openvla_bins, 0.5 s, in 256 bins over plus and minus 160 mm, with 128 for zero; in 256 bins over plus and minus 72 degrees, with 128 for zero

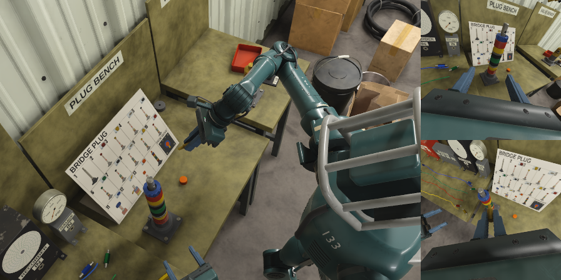R -59 12 1045, -61 55 58, -17 -80 58, 12. L -84 326 1024, -49 -47 73, 85 -43 30, 68. Base. Camera 1299, -1 -58 -81

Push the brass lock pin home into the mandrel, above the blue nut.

105 195 149 121 132 161 0 128 128 128 128 128 128 159 128 128 128
